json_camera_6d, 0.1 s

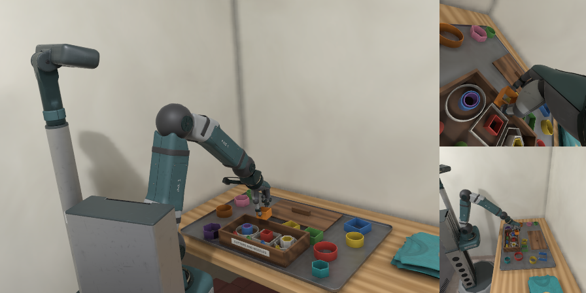R 159 228 1515, 15 96 26, 56 -30 78, 23, tips 15 20 124, 15 72 126, 6 44 67. Camera 780, -8 -95 -29
{"arm": {"position": [0.159, 0.228, 1.515], "rotation": [-0.819, -0.029, 0.574, 0.555, -0.295, 0.778], "gripper": 0.023, "thumb": [0.015, 0.020, 0.124], "index": [0.015, 0.072, 0.126], "middle": [0.006, 0.044, 0.067]}}

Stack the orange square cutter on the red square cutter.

{"arm": {"position": [0.163, 0.253, 1.480], "rotation": [-0.765, -0.080, 0.639, 0.633, -0.273, 0.724], "gripper": 0.008, "thumb": [0.016, 0.027, 0.124], "index": [0.016, 0.066, 0.125], "middle": [0.006, 0.044, 0.067]}}
